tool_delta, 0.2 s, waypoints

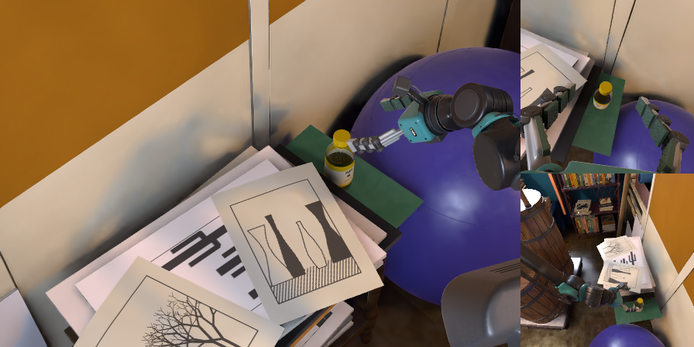R 181 1209 1026, -61 66 44, 59 0 81, 104. Camera 1937, -1 80 60, 100 2 0

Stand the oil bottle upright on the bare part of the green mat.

R504500487500500500512
